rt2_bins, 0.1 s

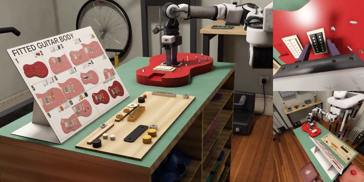R 651 -126 941, 0 0 -100, 0 -100 0, 56. Base. Camera 70 1304 1335, 45 -83 -32, -89 -46 -5

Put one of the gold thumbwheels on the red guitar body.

0 127 141 133 128 128 130 181 128 128 128
